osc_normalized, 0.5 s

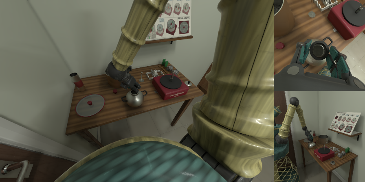R 537 -214 172, 25 -45 -86, -87 -50 1, 58. Camera 122 -36 602, 62 -30 -72, -44 -90 0

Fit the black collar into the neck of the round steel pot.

[-0.002, 0.005, -0.050, 0.000, 0.000, 0.000, 0.18]
